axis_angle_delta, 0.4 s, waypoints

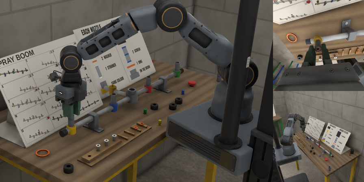R 361 464 109, 0 -1 -100, 22 -97 1, 21. Base. Camera -771 1222 798, 67 -62 -41, -66 -75 5

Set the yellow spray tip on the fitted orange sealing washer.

position: 0.0 0.1 -0.1; rotation: -0.77 0.63 0.05 0.2; gripper: 2.5
base: 0.0 0.0 0.0
